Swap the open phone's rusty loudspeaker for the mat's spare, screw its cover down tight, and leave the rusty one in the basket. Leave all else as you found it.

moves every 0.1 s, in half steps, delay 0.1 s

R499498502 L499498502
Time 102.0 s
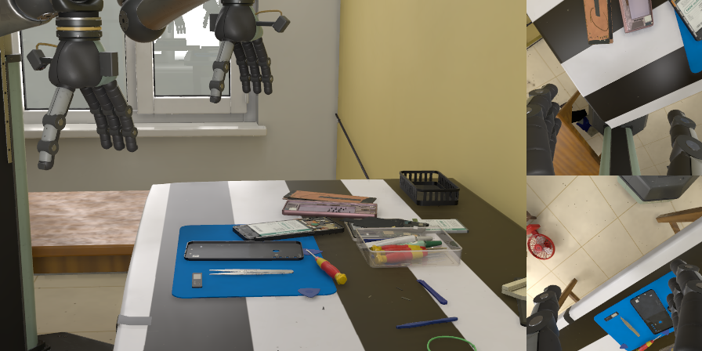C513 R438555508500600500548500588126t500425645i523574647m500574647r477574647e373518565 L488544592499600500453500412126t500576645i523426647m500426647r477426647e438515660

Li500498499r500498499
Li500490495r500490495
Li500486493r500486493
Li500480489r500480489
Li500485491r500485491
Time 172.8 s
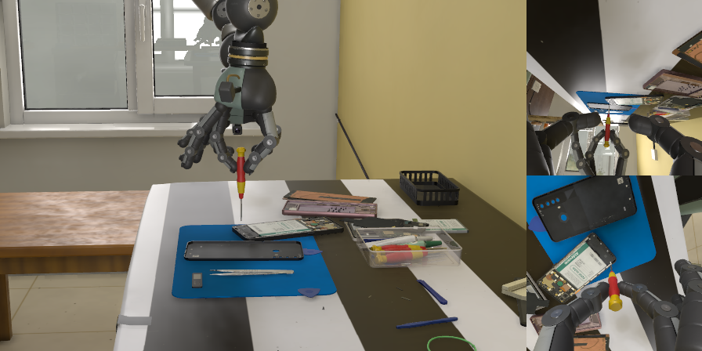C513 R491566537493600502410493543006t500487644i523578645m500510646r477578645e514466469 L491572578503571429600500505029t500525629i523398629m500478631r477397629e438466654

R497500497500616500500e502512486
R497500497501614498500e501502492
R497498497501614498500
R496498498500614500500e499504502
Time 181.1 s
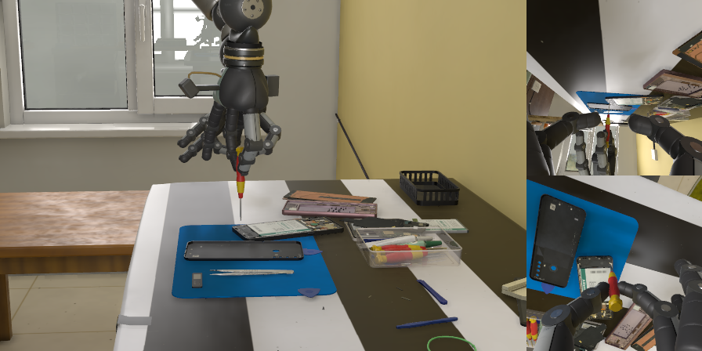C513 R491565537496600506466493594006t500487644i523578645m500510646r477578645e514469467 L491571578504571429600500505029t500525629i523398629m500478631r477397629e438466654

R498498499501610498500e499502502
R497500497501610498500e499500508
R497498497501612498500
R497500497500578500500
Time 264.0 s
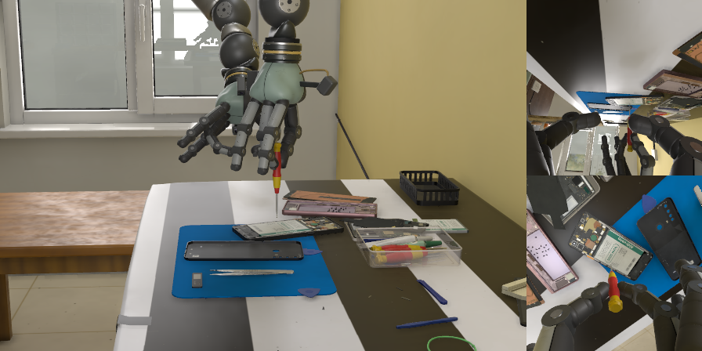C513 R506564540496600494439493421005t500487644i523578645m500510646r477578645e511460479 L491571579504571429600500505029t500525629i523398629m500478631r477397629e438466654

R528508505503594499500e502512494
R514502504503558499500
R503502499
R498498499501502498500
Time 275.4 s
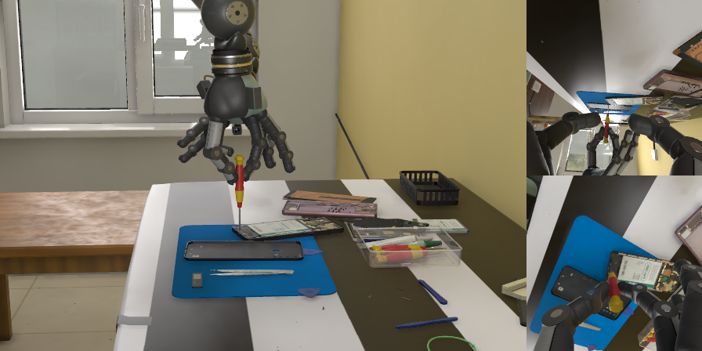C513 R491568530506600504579493561005t500487644i523578645m500510646r477578645e514467466 L491571578504571429600500505029t500525629i523398629m500478631r477397629e438466654

R499502497500452500500
R501502498500402500500
R500502500500384500500e503470499
R498504499499382502500
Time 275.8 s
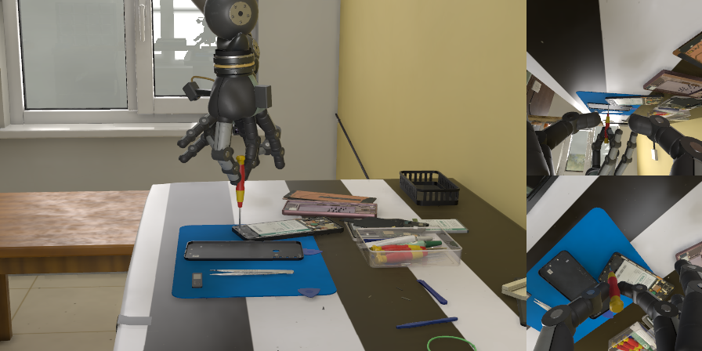C513 R491568531503600507533492594005t500487644i523578645m500510646r477578645e515463465 L491572578503571429600500505029t500525629i523398629m500478631r477397629e438466654

R498502499499382502500
R498502499500380500500e497468516
R498504499500382500500
R498502499500382500500
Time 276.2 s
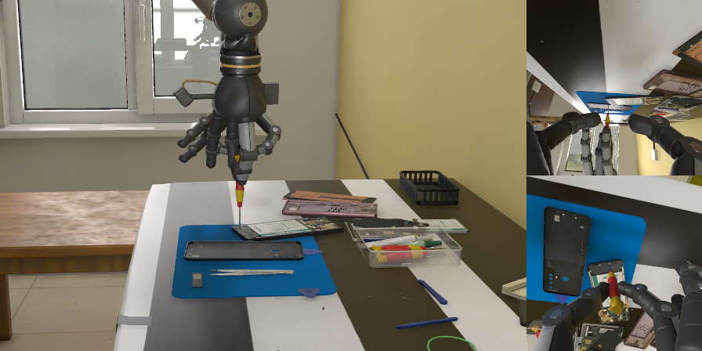C513 R491568531497600507458493591005t500487644i523578645m500510646r477578645e515458467 L491571578504571429600500505029t500525629i523398629m500478631r477397629e438466654

R498502499497382501500e493464532
R499504497497382501500
R498502499500382500500
R496502498500382500500e488486532
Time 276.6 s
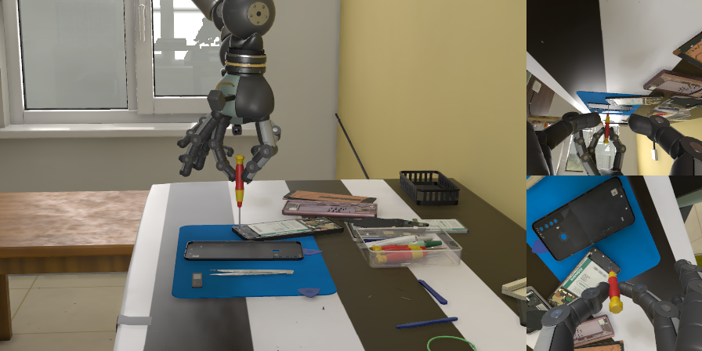C513 R491568531493600501401493515005t500487644i523578645m500510646r477578645e512448475 L491572579503571429600500505029t500525629i523398629m500478631r477397629e438466654

R497502497500384500500e493506521
R497502497499382502500e495514517
R497502497497382501500e498514514
R496502498498380499500e498516514
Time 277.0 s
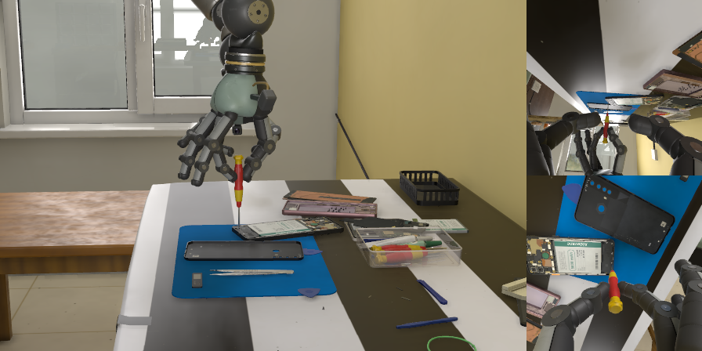C513 R490568531494600496419493442005t500487644i523578645m500510646r477578645e511449477 L491572578504571429600500505029t500525629i523398629m500478631r477397629e438466654

R496504498500380500500e496516515
R494502498500382500500e500520504
R495502496500384500500e503524497
R497504497500382500500e501528498
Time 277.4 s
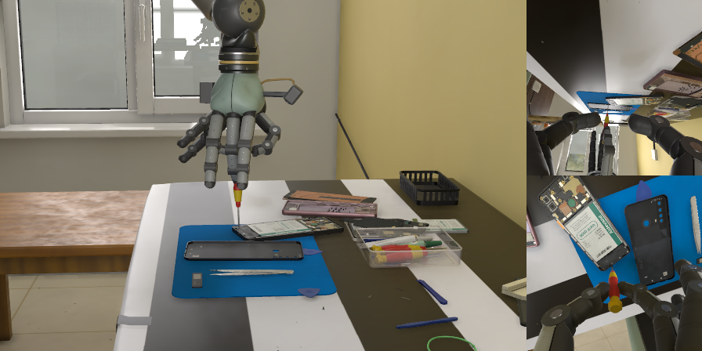C513 R490568531499600493492493401005t500487644i523578645m500510646r477578645e511452479 L491571579504571429600500505029t500525629i523398629m500478631r477397629e438466654

R499504497500380500500e500512500
R497502497498380499500e500510500
R498502495498382499500
R500502496499390502500e505500489
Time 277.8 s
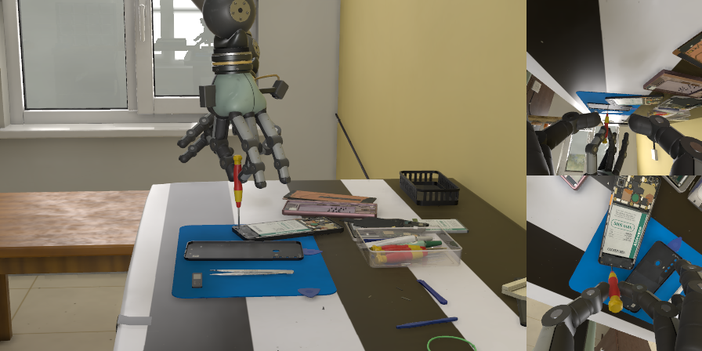C513 R490568531505600495572493431005t500487644i523578645m500510646r477578645e511454479 L491572578504571429600500505029t500525629i523398629m500478631r477397629e438466654

R499498497499428502500e505508487 Le504500500
R496492498500482500500
R496490498501544498500
R498490499501590498500
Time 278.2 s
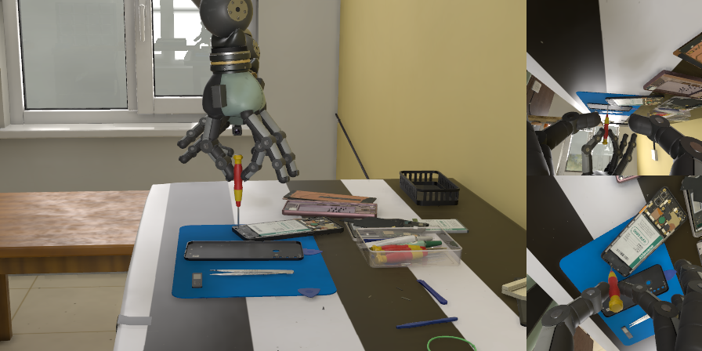C513 R490567530507600497591493460006t500487644i523578645m500510646r477578645e512454477 L491572578503571429600500505029t500525629i523398629m500478631r477397629e438466654

R496496498500610500500e501520498
R498498499502614501500
R498498499501614498500
R500498500501614498500e501512498
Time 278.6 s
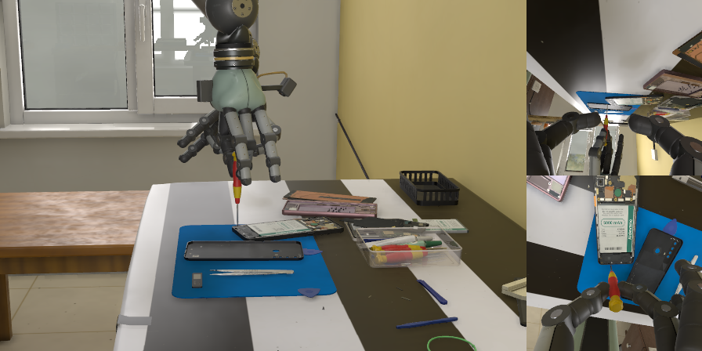C513 R490566531502600494534493406006t500487644i523578645m500510646r477578645e512459476 L491571579504571429600500505029t500525629i523398629m500478631r477397629e438466654

R498498499501614498500e502506490
R500498500503614499500e504500486
R498498499502614501500e504502486
R501498498500614500500
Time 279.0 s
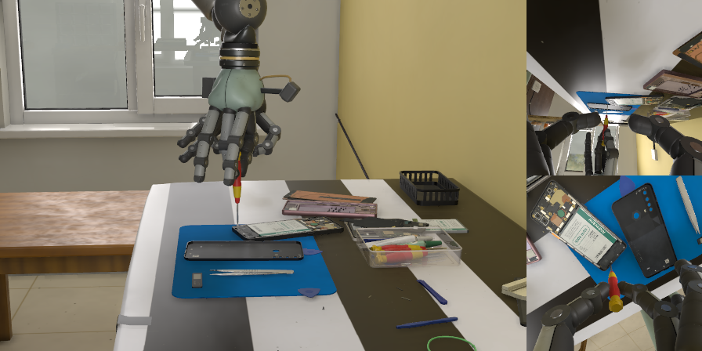C513 R490566531497600494451493413006t500487644i523578645m500510646r477578645e513461473 L491571579504571429600500505029t500525629i523398629m500478631r477397629e438466654

R501500498500614500500e504514480
R499500497501612498500e504506480
R499498497501612498500
R499498497502614501500
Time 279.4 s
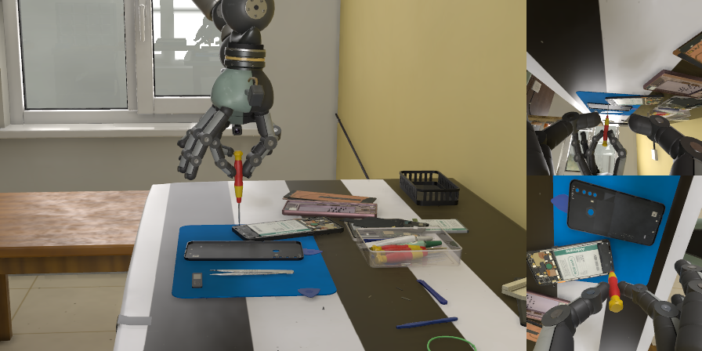C513 R490566531493600500401493490006t500487644i523578645m500510646r477578645e514464467 L491572579503571429600500505029t500525629i523398629m500478631r477397629e438466654

R499498497503614499500e503510477
R499498497501614498500e503502484
R499498497500614500500
R496498498502616501500e499518487
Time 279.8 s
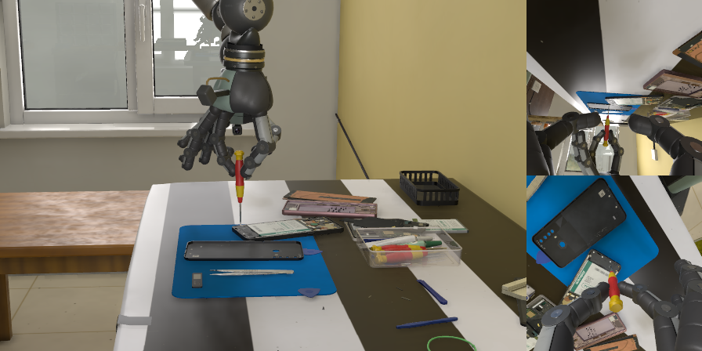C513 R491566531495600505421493560006t500487644i523578645m500510646r477578645e515466463 L491571578504571429600500505029t500525629i523398629m500478631r477397629e438466654

R497500497501614498500e501498498
R500498496501612498500
R497498497501610498500e499508502
R497498497500610500500e500494511
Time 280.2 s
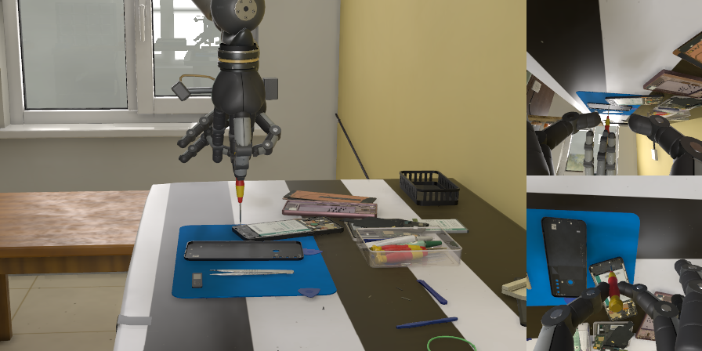C513 R491566531500600507493493600006t500487644i523578645m500510646r477578645e515469461 L491572578504571429600500505029t500525629i523398629m500478631r477397629e438466654

R496498498503610499500e497498516
R496498498501606498500e498486525
R496498498500572500500
R499498497500530500500
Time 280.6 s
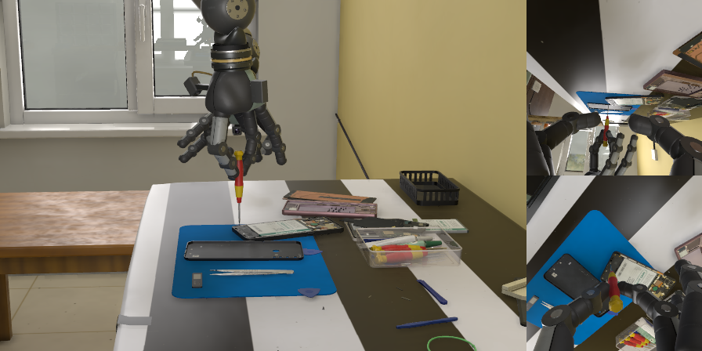C513 R490566531506600505565493576006t500487644i523578645m500510646r477578645e514468465 L491572578503571429600500505029t500525629i523398629m500478631r477397629e438466654

R499500497
hold
hold
R498502499
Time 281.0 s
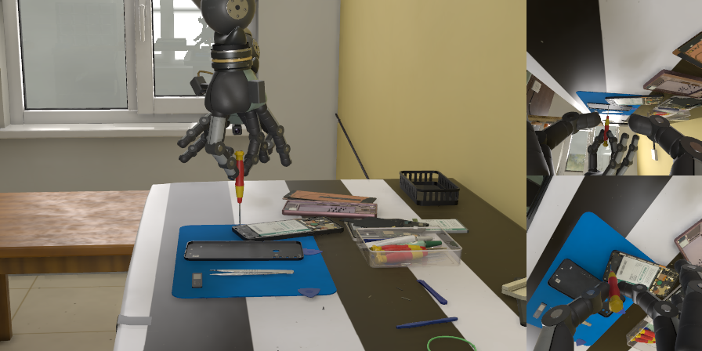C513 R491566530506600505570493571006t500487644i523578645m500510646r477578645e514467465 L491571578504571429600500505029t500525629i523398629m500478631r477397629e438466654

R496508498
R496512498
R498510499
hold
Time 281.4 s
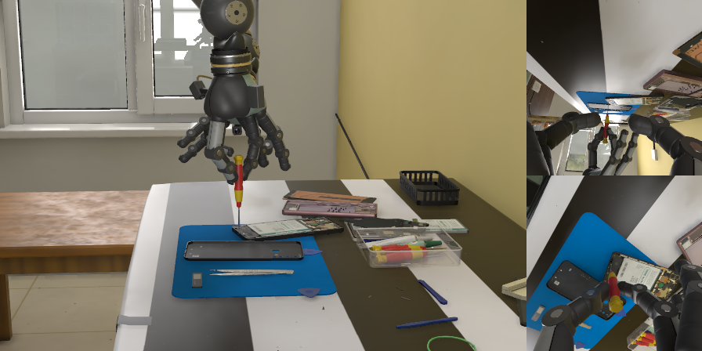C513 R490568531506600505570493571005t500487644i523578645m500510646r477578645e514469466 L491571578504571429600500505029t500525629i523398629m500478631r477397629e438466654

R499504497
hold
hold
R500504496500452500500e502482501
R500504496500402500500
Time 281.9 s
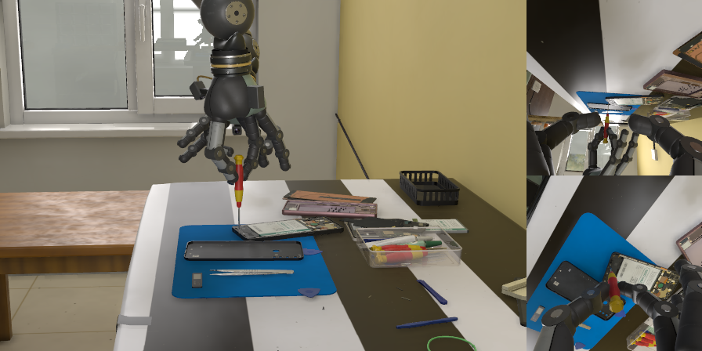C513 R490568531505600505567493574005t500487644i523578645m500510646r477578645e514469466 L491572578503571429600500505029t500525629i523398629m500478631r477397629e438466654

R500504496500384500500
R499504497499382502500
R501504498499382502500e501466509
R501504498500382500500 Le498502499
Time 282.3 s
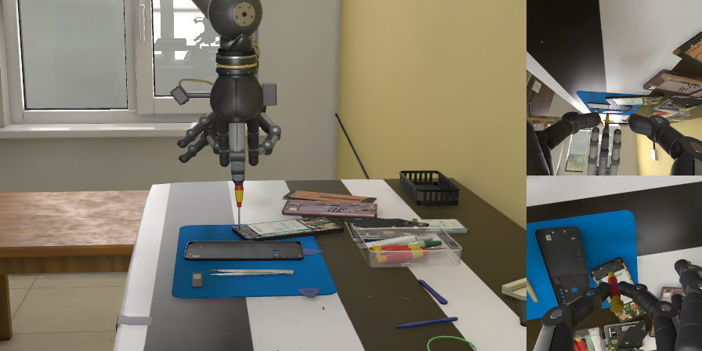C513 R490568531500600508488492599005t500487644i523578645m500510646r477578645e515463465 L491571578504571429600500505029t500525629i523398629m500478631r477397629e438466654

R499502497500382500500
R499504497498382499500
R502502496498382499500
R499502497499380502500
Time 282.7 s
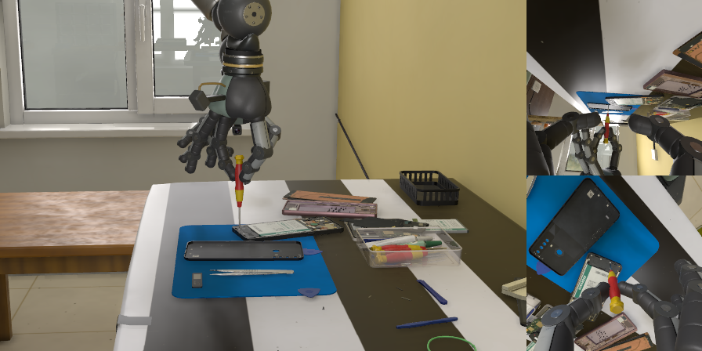C513 R490568531495600505416493554005t500487644i523578645m500511646r477578645e514454469 L491572578504571429600500505029t500525629i523398629m500478631r477397629e438466654

R499504497499382502500e487466540
R501502498498384499500e490478535
R499502497498382499500e495502522
R498504499499382502500e493514521
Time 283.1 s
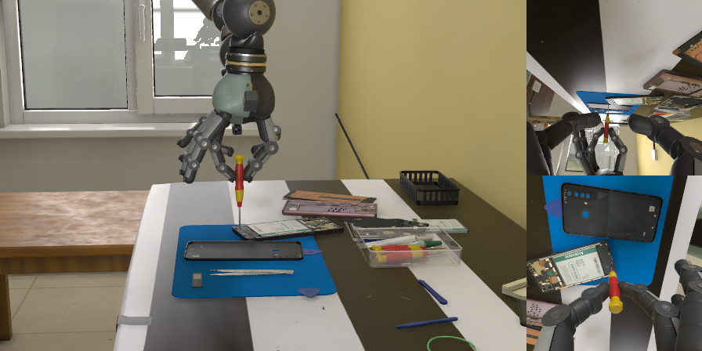C513 R491568531494600498409493459005t500487644i523578645m500510646r477578645e512449477 L491571579504571429600500505029t500525629i523398629m500478631r477397629e438466654

R498504499499382502500e493512521
R497502497500382500500e496512514
R496504498500382500500e496520514
R496504498498382499500e497522512
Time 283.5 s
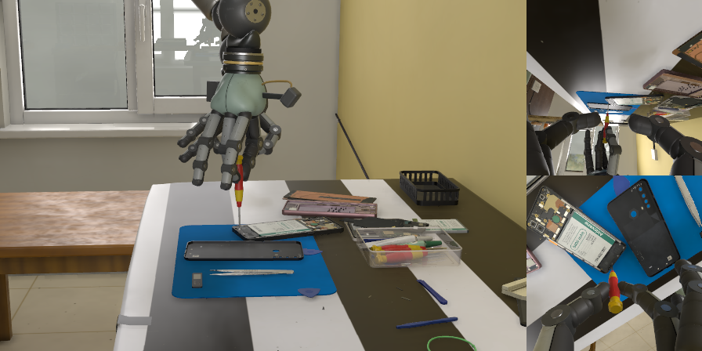C513 R491568531496600494463493407005t500487644i523578645m500510646r477578645e511450479 L491571578504571429600500505029t500525629i523398629m500478631r477397629e438466654

R496502498500382500500e499530502
R497502497500382500500e503528493 Le504498500
R497502497500380500500e500512500
R497504497500380500500e500506500
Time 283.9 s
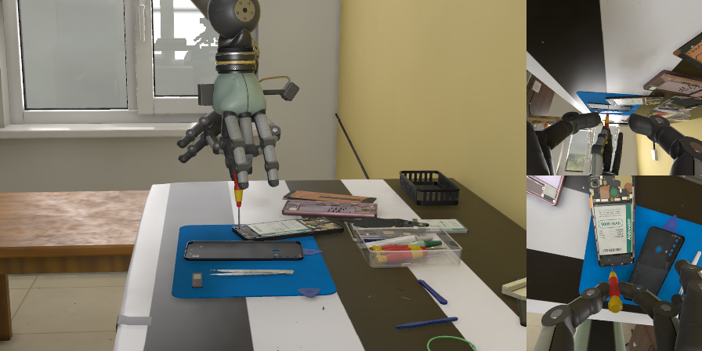C513 R490568531503600494548493413005t500487644i523578645m500510646r477578645e511454479 L491571578504571429600500505029t500525629i523398629m500478631r477397629e438467654

R497504497500382500500e502500494
R498502495498390499500
R500498496498432499500
R499492497500482500500
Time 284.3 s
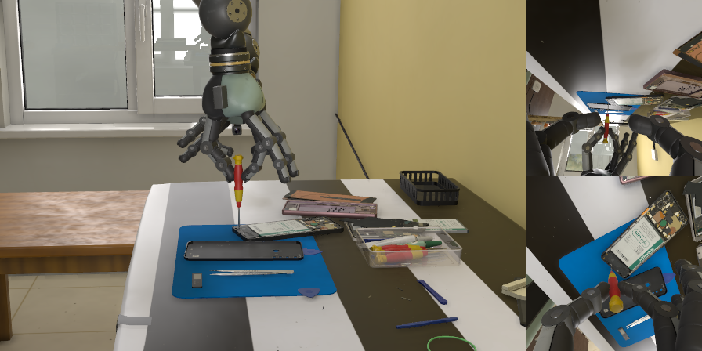C513 R490567531508600498596492475005t500487644i523578645m500510646r477578645e511453479 L491571578503571429600500505029t500525629i523398629m500478631r477397629e439465654

R499490497502544501500
R498492499502592501500
R498496499500614500500
R498496499500618500500e502526496 Le502500501
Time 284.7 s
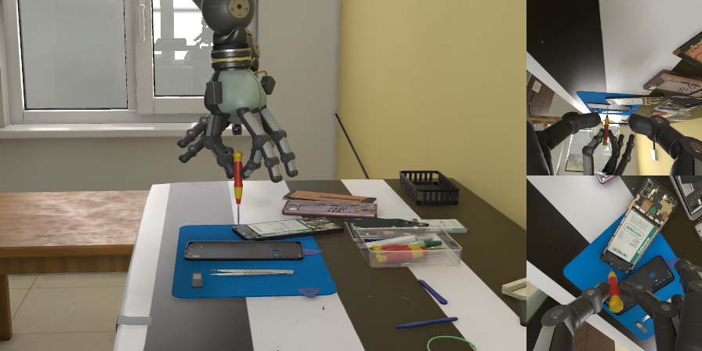C513 R490566531505600495578493438006t500487644i523578645m500510646r477578645e512454478 L491571578503571429600500505029t500525629i523398629m500478631r477397629e439465654

R498498499501620498500
R500498500501616498500
R499498497501618498500e503512488
R500498496501616498500e503504488 Le498506499
